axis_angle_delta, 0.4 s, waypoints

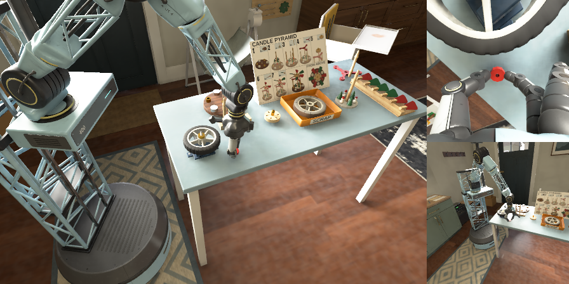R 665 109 30, 0 0 -100, 16 99 0, 27, tips 0 -27 175, 30 114 166, 0 23 177, -30 118 162. Base. Camera 696 -635 803, -11 70 -70, 99 13 -3

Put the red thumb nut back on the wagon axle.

position: 0.0 -0.1 3.2; rotation: 0.23 -0.31 0.92 0.5; gripper: 1.2; thumb: 0.0 1.8 -0.7; index: 0.0 -0.6 0.4; middle: 0.0 -2.7 -1.1; ring: 0.0 -1.3 0.9
base: 0.1 0.0 0.0
